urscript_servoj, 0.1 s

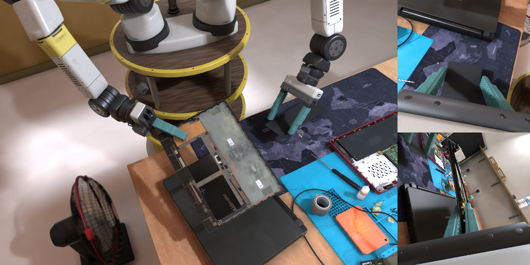R joints 35 49 12 128 104 65 -78, 596 -94 168, 64 75 -14, 31 -8 95, 8. L joints 19 41 -13 118 69 41 23, 551 225 71, 29 -54 -79, -91 -42 -5, 75. Camera 1109 -110 781, -64 8 -76, 22 97 -8
servoj([0.6138, 0.8629, 0.2159, 2.2326, 1.8133, 1.1343, -1.3659]) # right
rq_move(236) # right
servoj([0.3231, 0.7108, -0.2267, 2.0571, 1.2045, 0.7199, 0.3964]) # left
rq_move(81) # left

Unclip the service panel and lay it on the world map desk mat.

servoj([0.6262, 0.9426, 0.1747, 2.1898, 1.7676, 1.1650, -1.5163]) # right
rq_move(254) # right
servoj([0.3004, 0.7616, -0.2380, 2.0375, 1.2039, 0.6746, 0.4363]) # left
rq_move(102) # left
